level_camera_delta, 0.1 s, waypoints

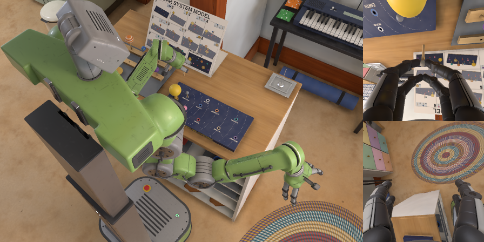R 398 1184 440, 42 91 -3, -68 29 -67, 126, tips 18 -74 147, 18 74 147, -18 74 147, -18 -74 147. L -25 1239 1060, 39 83 39, -74 4 67, 7, tips 18 9 146, 18 -14 146, -18 -6 146, -18 4 146. Base. Camera 2260, -3 85 52, 100 3 0

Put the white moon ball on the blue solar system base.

R500500500500498500500 L592535423499526498493t500485493i500523489m500521488r500477487 B500500500
